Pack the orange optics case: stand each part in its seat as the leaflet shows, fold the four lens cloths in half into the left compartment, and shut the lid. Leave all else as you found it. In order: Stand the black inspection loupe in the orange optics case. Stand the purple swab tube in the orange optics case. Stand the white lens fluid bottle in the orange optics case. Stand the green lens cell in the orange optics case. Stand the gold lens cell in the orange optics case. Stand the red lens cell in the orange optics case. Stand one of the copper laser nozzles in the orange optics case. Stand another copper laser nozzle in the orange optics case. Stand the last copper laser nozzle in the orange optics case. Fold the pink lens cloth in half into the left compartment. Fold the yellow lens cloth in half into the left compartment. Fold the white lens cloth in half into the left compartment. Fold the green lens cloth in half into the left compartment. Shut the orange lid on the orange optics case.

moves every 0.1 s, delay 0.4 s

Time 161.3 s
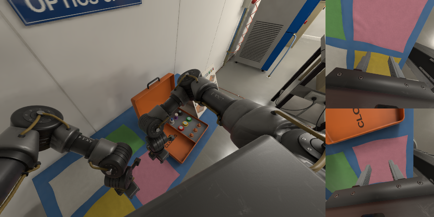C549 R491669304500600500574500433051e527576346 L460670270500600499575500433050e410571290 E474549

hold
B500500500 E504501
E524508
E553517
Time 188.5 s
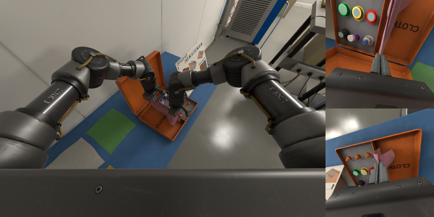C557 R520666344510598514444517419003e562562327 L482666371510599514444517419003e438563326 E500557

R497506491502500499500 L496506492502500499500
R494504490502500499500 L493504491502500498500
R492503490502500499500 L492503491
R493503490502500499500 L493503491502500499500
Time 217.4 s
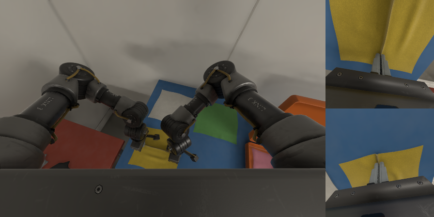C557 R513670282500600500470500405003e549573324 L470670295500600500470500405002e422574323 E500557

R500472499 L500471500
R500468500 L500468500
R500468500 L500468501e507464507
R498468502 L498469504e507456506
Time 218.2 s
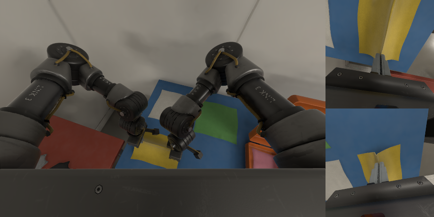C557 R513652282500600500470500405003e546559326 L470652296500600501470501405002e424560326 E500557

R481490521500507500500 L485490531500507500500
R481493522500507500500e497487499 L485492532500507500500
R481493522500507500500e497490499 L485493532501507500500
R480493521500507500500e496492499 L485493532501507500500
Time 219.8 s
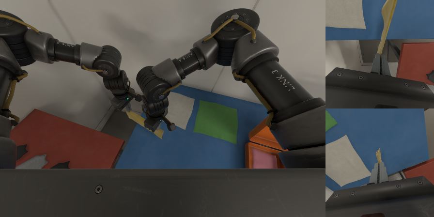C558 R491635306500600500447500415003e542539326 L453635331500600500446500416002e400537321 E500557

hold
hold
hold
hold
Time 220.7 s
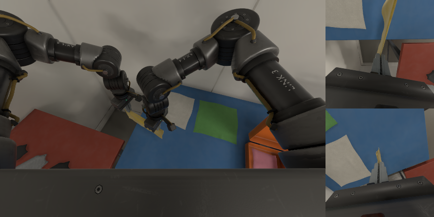C557 R491635306500600500447500416003e542539326 L453635331500600500446500416002e400537321 E500557

B500500481
B500500473
B500500466
B500500459
L501499500 B500500453
R501499500 B500500447
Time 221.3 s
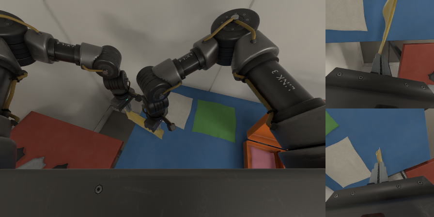C557 R491635306500600500446500416003e542539326 L453635331500600500446500416002e401537321 E500557

L501500500 B500500442
L501500500 B500500436
B500500431
B500500428
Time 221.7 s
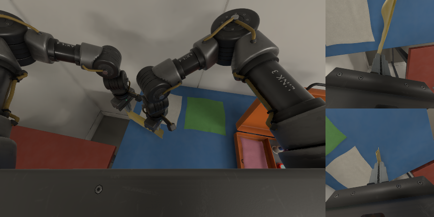C558 R491635306500600500447500416003e542539326 L453635331500600500446500416002e401537321 E500557

R501500499500501500500 B500500424
B500500422
B500500421
B500500419
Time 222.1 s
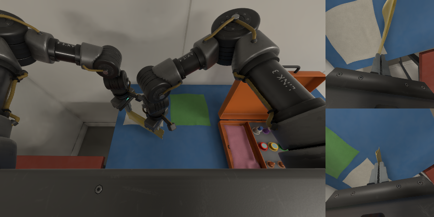C558 R491635306500600500447500416003e542539326 L453635331500600500446499416002e401537321 E500557

L501500500 B500500418
B500500417
B500500419
B500500422
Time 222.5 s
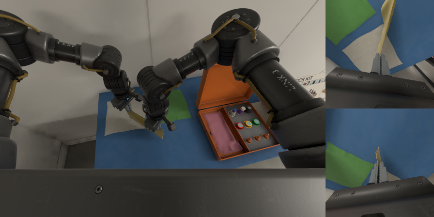C558 R492635306500600500446500416003e546539324 L453635331500600500446499416002e404537324 E500557

L499499499 B500500424
B500500427
B500500430
B500500435
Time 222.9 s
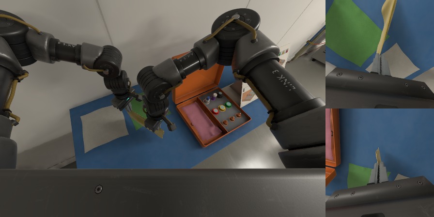C558 R491635306500600500446500416003e542539326 L453635331500600500446499416002e401537321 E500557

B500500440
B500500444
B500500451
B500500458
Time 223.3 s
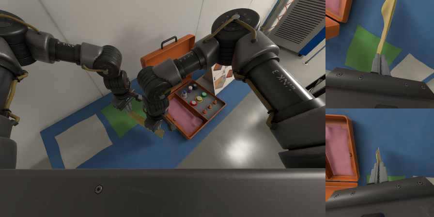C558 R492635306500600500446500416003e542539326 L453635331500600500446499416002e401537321 E500557

R499500500 B500500464
L498500500 B500500470
B500500479
L499500499 B500500487
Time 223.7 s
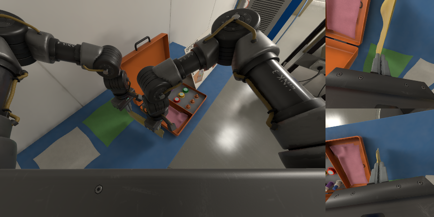C558 R491635306500600500446500416003e542539326 L453635331500600500446499416002e400537321 E500557

R499500499 B500500494
hold
L499500500
hold
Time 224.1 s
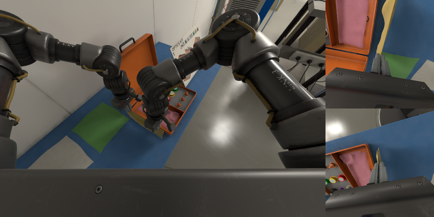C558 R491635306500600500446500416003e542539326 L453635331499600500446499416002e400537321 E500557

hold
hold
hold
hold
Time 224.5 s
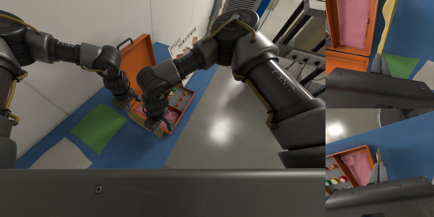C557 R491635306500600500446500416003e542539326 L453635331500600500446500416002e400537321 E500557

hold
hold
hold
R502504504 L502504504
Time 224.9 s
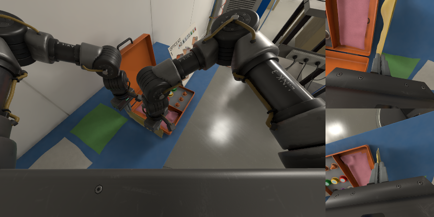C557 R491635306500600500446500416003e542539326 L453635331500600500446500416002e400537321 E500557

R504509509 L504509508
R506512512500499500500 L505512511
R507512513 L505512512500499500500
R506512513 L505512512
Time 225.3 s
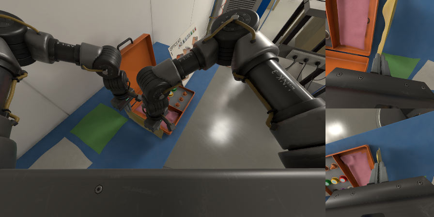C557 R491635306500600500446500416003e542539326 L453635331500600500446500416002e400537321 E500557

R506513512 L505513512
R506512512 L505512512501500500500
R506511513500499500500 L505512512
R506512513 L505512512500499500500
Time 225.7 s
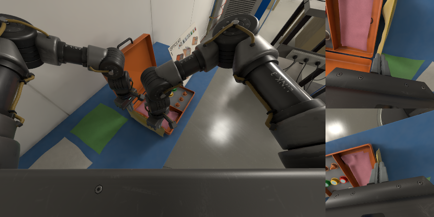C558 R493639310500600500447500415003e545542326 L454639335500600499447499415002e403541322 E500557

R507512512 L506511512
R507511513 L506511512
R508511513 L507511513
R508510513500499501500 L507510513500500501500
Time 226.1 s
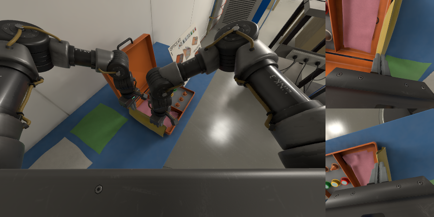C557 R496645316500600500447500415003e548546327 L457645340500600500447500415002e407545324 E500557

R508510513499499501500 L508509513
R508509513 L508509513499500501500
R508509513499500500500 L508509513
R508508513499500501500e506502501 L507509514
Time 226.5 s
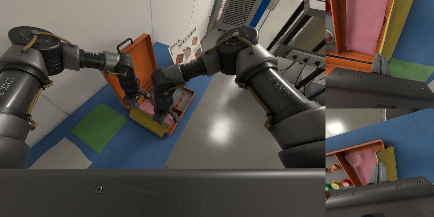C557 R498650322500600500447500415003e550549328 L459650345500600499448499415002e412549325 E500557

R509509513 L508509513499500500500
R509508514499500501500 L508508513499500501500
R509508514 L509508514499500501500
R509508513498500501500 L509508514499500501500
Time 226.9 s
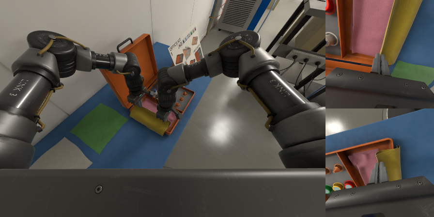C558 R502654327499600498448498414003e554552328 L462654351498600498448497414002e419552326 E500557

R509508513 L509507514499500501500
R509507514499500501500 L508507514499500501500
R508506514499500501500 L508506514499501501500
R508505513498500501500 L507505514499501501500
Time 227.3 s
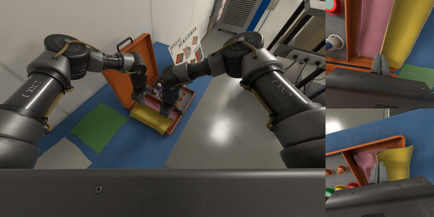C558 R505657333498600497448496414003e557553328 L466657357498600496448495414002e427555327 E500557

R508504512498500501500 L507505513498500502500
R508504511 L507505511
R507503510499501501500 L507503510
R505502507 L504502507500500501500
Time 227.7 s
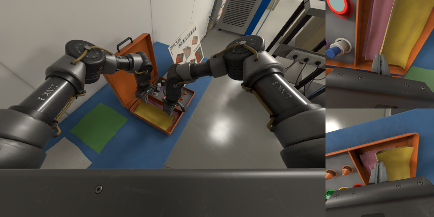C558 R509660339496600494449493415003e560555328 L470660363497600494448493415002e438558327 E500557

R503501505499500500500 L503501505
R501501502
L500500501
hold
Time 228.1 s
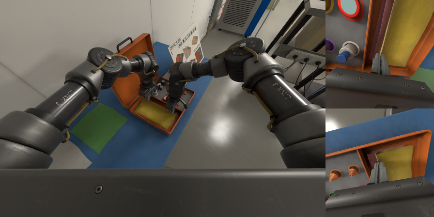C558 R512662344495600492448490415003e561557328 L473662368495600492449490415002e450563324 E500557

hold
R500500500500500500518 L500500500499500500518
hold
hold
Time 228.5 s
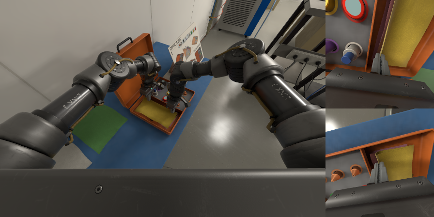C557 R513662345495599491448490415003e561557328 L474662369494599492449490415002e455565323 E500557

hold
hold
R500499500
hold
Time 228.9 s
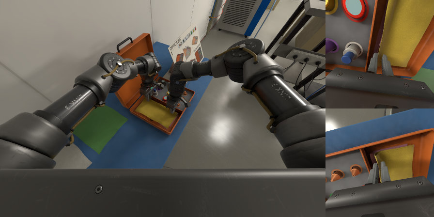C558 R513662345495599491448490415017e561557328 L473662369494599491449489415020e456566323 E500557

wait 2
R500494500501500500500 L500494500501500499500
R500486500502500499500 L500487500502500498500
R500478499503500498500e500480502 L499477500504500498500
R499473498504500497500 L499472498505500497500
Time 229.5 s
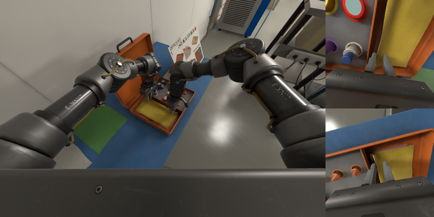C557 R513662345495599491448490415021e561557328 L474662369494599491449489415020e456566323 E500557

R500471495505498497500 L498470492504498497500
R501473490504496498514 L498473484503496498514
R503479484503493498500 L498478475503493499500
R503486479501491499500 L497485466502491499500
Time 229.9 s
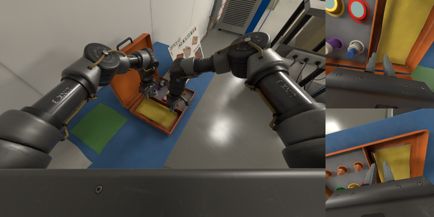C558 R513656345497600494448493415021e562553328 L474656369497600495448494415020e448560325 E500557

R503491475500490500500 L496491461500491499500
R502494475500490500500e505490500 L495494460499490499500
R502494476500490500500 L496495460499490500500
R502495477500490500500 L497495461499490500500
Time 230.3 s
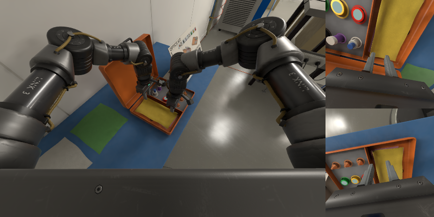C558 R513646340500600500455500411035e564544328 L473646361499600501455500411033e432550327 E500557

R502496478499491500500 L498496464499491500500
R502496482499493500500 L498496471499493500500
R501497487500495499500 L498498479499495500500
R500498491500496499500 L499499484500496500500e498496500
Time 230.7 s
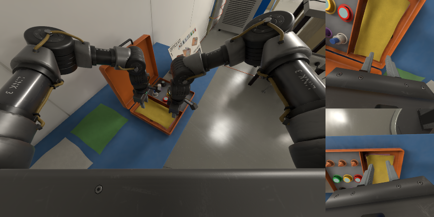C557 R515644330500600500469500405035e566541328 L471644345500600501468501405034e420549327 E500557

R500499495500498500500 L499499492
hold
L501499500
hold
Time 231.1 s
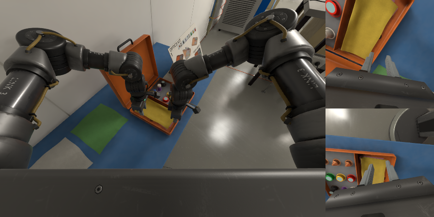C557 R515643323500600500478500402035e566540328 L470643333500600500478500402034e415549326 E500557

hold
B500500504
B500500512
B500500521
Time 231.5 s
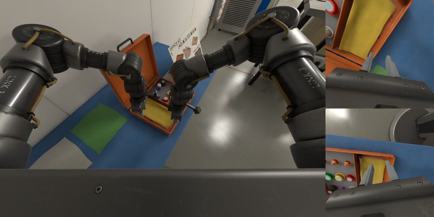C557 R515642322500600500479500402035e566539328 L470641332500600501479501402034e415547326 E500557

R498499500 L498500500 B500500530
B500500538
B500500545
B500500551
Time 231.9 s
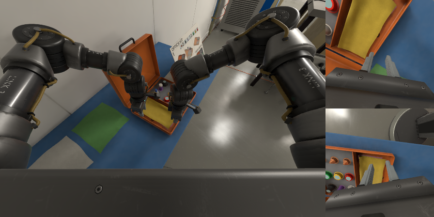C557 R515642322500600500479500402035e566539328 L470641332500600500479500402034e416547327 E500557

B500500557
R500500500 B500500564
R499500500 L499500499 B500500569
B500500572
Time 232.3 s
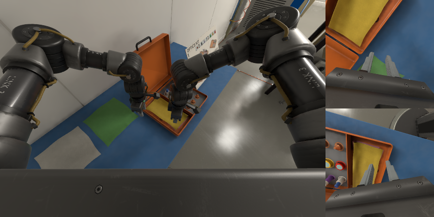C558 R515641322500600500479500402035e568539327 L470642332500600500479500402034e417547327 E500557

B500500577
L499499500500499500500 B500500579
B500500580
B500500579
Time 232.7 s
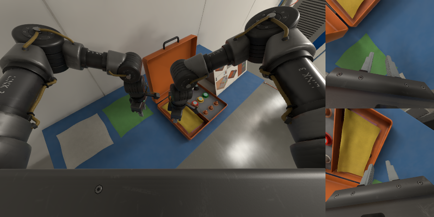C558 R515642322500600500479500402035e569539326 L470642332500600500479500402034e418547328 E500557

L501500499 B500500580
L501500499 B500500581
R499500500500499500500 B500500577
B500500575
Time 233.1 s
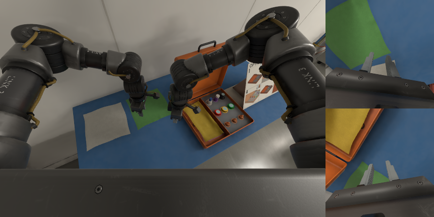C558 R515642322500600500479500402035e569539326 L470641332500600500480500402034e418547328 E500557

R500500499500500500500 B500500570
B500500565
B500500559
B500500554
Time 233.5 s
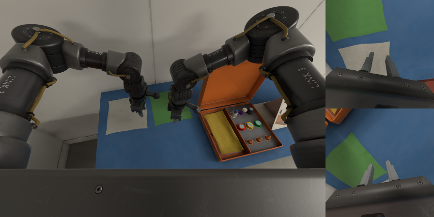C558 R515642322500600500480500402035e569539326 L470642332500600500480500402034e418547328 E500557

R501499500 B500500547
L501500500 B500500539
R501500500 B500500532
B500500524
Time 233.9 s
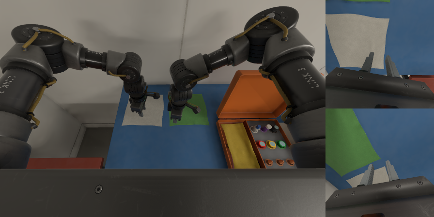C558 R515642322500600500479500402035e568539327 L470642332500600500480500402034e417547328 E500557

B500500515
R502500500 L502499500500501500500
hold
L501500500
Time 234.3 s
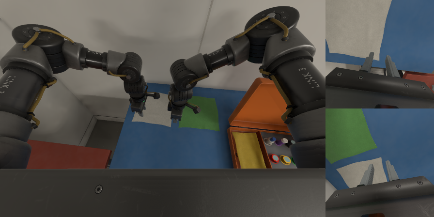C557 R515642322500600500479500402035e567539327 L470642332500600500480500402034e416547327 E500557

hold
hold
hold
R499503505 L499503505
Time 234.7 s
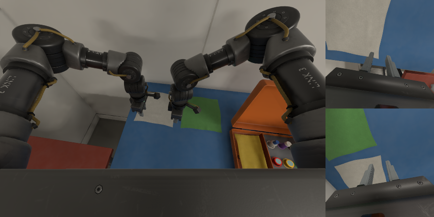C557 R515642322500600500479500402035e566539328 L470641332501600500479500402034e415547326 E500557

R499507511 L499507510
R499511517 L498511516
R498514523500499500500 L497514522500499500500
R497518528 L497518527
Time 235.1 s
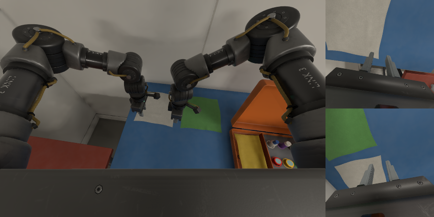C557 R515642323500600500479500402035e566539328 L470642332500600500479500402034e415547326 E500557

R496520531 L496521531500499500500
R496520531 L496520531
R497519531 L497519529
R497518529501499500500e485511499 L497517527501499500500
